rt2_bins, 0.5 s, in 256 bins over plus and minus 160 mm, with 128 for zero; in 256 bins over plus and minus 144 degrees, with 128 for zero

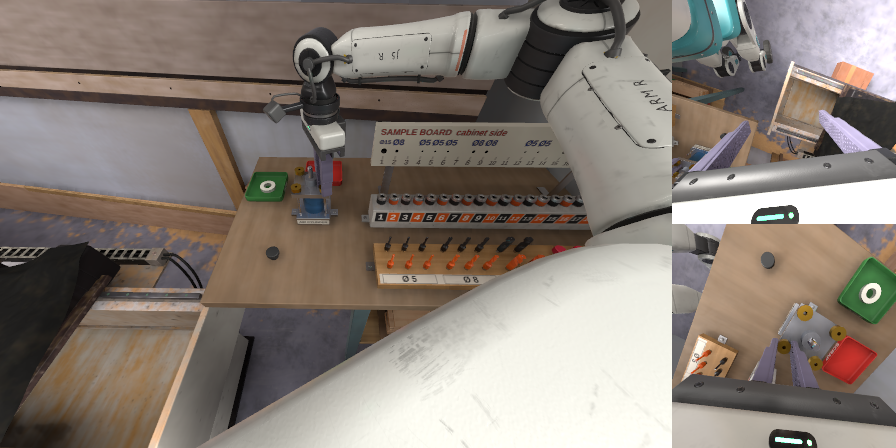R 523 -195 133, 0 0 -100, 100 -10 0, 23. L 318 305 345, 0 0 -100, 0 100 0, 128. Base. Head -26 50. Camera 139 -35 489, 57 -29 -77, -45 -90 0

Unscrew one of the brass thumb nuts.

0 128 128 129 128 128 179 255 128 128 128 128 128 128 0 128 128 128 128 128
